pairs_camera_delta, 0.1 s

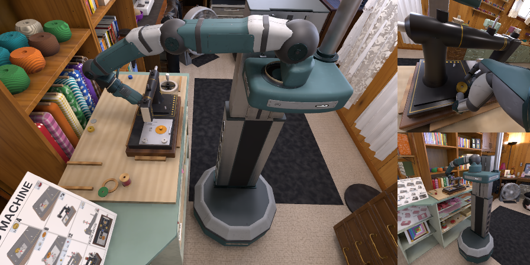R -237 -115 948, 25 36 90, 79 46 -41, 23, tips 16 20 106, 17 74 108, 6 43 74. Base. Camera 1606, 2 -66 -75

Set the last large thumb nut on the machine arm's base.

position x=-14 y=-7 z=-9 rotation rx=+1.5 ry=-2.2 rz=+2.8 grip=+1 thumb thumb_x=+0 thumb_y=+0 thumb_z=+0 index index_x=+0 index_y=+0 index_z=+0 middle middle_x=+0 middle_y=+0 middle_z=+0 | base forward=+0 left=+0 turn_left=+0.0
